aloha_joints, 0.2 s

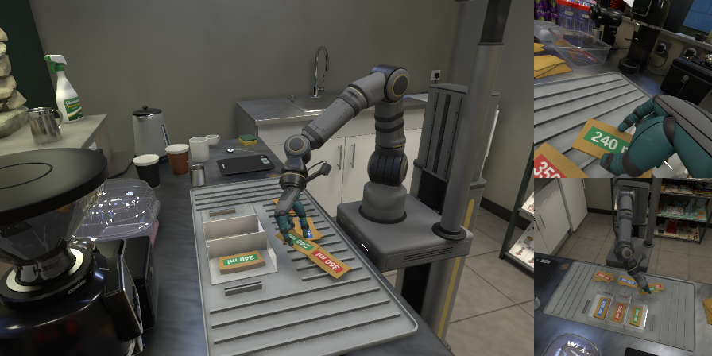R joints -46 5 -32 119 62 38 -47, 427 230 80, -22 44 -87, 89 46 1, 21, tips 13 16 104, 13 63 106, 5 37 56. Torso joints 456. Base. Camera 632 835 509, -20 -89 -40, -97 24 -3
[-0.810, 0.081, -0.557, 2.071, 1.078, 0.666, -0.814, 0.27, 0.013, 0.016, 0.104, 0.013, 0.063, 0.106, 0.005, 0.037, 0.056, 0.456, 0.000, 0.000, 0.000]

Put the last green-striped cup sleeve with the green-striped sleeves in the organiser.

[-0.765, 0.155, -0.568, 1.894, 1.002, 0.866, -0.919, 0.09, 0.013, 0.020, 0.104, 0.013, 0.059, 0.105, 0.005, 0.036, 0.057, 0.456, 0.000, 0.000, 0.000]
